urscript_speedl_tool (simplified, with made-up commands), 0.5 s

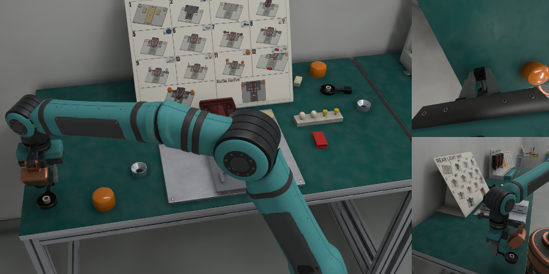R -423 969 869, 0 100 0, 99 0 12, 23. Base. Camera 1035, 1 68 73, 100 -1 0

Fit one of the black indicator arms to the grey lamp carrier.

speedl(in_tool([0.120, 0.188, -0.024, 0.01, 0.00, 0.73]), a=5)
rq_move(255)
set_base([0.000, 0.000, 0.000])
